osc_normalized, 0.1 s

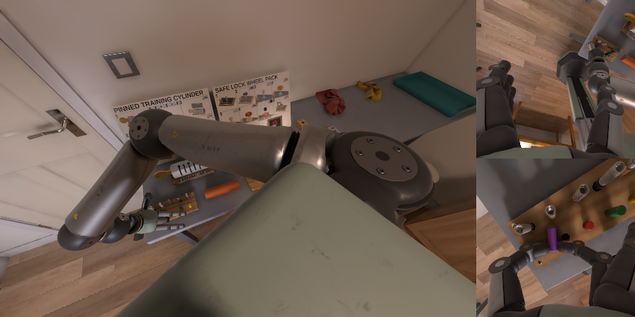R 443 84 15, 21 -27 -94, -72 -69 4, 9, tips 0 -18 129, 23 102 130, 0 9 130, -23 103 129. L 454 322 430, 0 0 -100, 0 -100 0, 126, tips 0 76 145, 23 -74 147, 0 -74 147, -23 -74 147. Base. Head -41 56. Camera 108 -44 692, 42 -37 -83, -66 -75 0

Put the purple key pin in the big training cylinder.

[0.000, 0.000, 0.019, 0.000, 0.000, 0.000, 1.00, 0.000, 0.000, 0.000, 0.000, -0.011, 0.010, 0.000, -0.012, -0.002, 0.000, 0.000, 0.000, 0.000, 0.000, 0.000, 0.000, 0.000, 0.000, -1.00, 0.000, 0.000, 0.000, 0.000, 0.000, 0.000, 0.000, 0.000, 0.000, 0.000, 0.000, 0.000, 0.000, 0.000, 0.000, 0.000, 0.000]
